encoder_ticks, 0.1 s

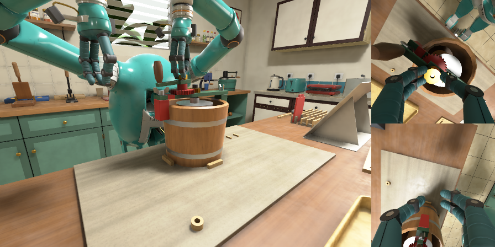R joints 130 93 -73 107 -64 109 33, 429 -314 286, -1 -1 -100, -96 -27 2, 29, tips 0 -24 145, 12 22 146, -12 22 146. L joints 140 30 -68 78 -67 104 -150, 431 -81 298, 0 -1 -100, -59 81 0, 24, tips 0 21 146, 12 -19 147, -12 -20 147. Torso joints 386. Base. Camera 889 -399 296, -78 56 -28, 59 81 0
3532,3102,1219,3267,1325,3286,2422,29,0,-24,145,12,22,146,-12,22,146,3636,2392,1275,2941,1286,3233,341,24,0,21,146,12,-19,147,-12,-20,147,386,0,0,2048

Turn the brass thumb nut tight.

3532,3102,1218,3267,1325,3286,2422,30,0,-25,146,12,22,146,-12,22,146,3637,2392,1276,2937,1286,3235,339,10,0,19,145,12,-18,146,-12,-19,146,386,0,0,2048
